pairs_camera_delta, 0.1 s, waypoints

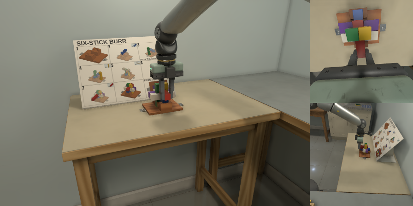R 44 -28 785, 3 93 37, 95 -14 28, 22. Camera 335, -3 -93 -37

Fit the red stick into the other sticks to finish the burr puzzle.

position x=-2 y=-2 z=+5 grip=-10
